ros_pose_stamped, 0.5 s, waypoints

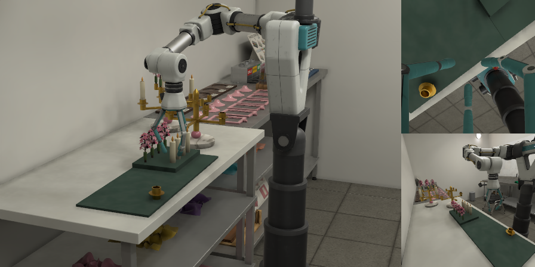R 399 -12 125, 0 -1 -100, -92 -39 0, 51, tips 0 -32 199, 27 16 199, -28 16 200. Base. Camera -466 1800 728, 38 -89 -26, -92 -39 0
pose: {position: {x: 0.3994, y: -0.0123, z: 0.1251}, orientation: {x: 0.834, y: -0.552, z: 0.001, w: 0.003}}
gripper: {position: 0.0508}
thumb: {thumb_x: 0.0000, thumb_y: -0.0317, thumb_z: 0.1990}
index: {index_x: 0.0274, index_y: 0.0159, index_z: 0.1992}
middle: {middle_x: -0.0276, middle_y: 0.0161, middle_z: 0.1997}
base: {forward: 0.0000, left: 0.0000, turn_left: 0.000}

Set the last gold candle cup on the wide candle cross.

pose: {position: {x: 0.3919, y: 0.1399, z: 0.0742}, orientation: {x: 0.863, y: -0.504, z: 0.000, w: 0.000}}
gripper: {position: 0.0510}
thumb: {thumb_x: 0.0000, thumb_y: -0.0313, thumb_z: 0.1989}
index: {index_x: 0.0275, index_y: 0.0160, index_z: 0.1992}
middle: {middle_x: -0.0269, middle_y: 0.0156, middle_z: 0.1998}
base: {forward: 0.0000, left: 0.0002, turn_left: 0.000}
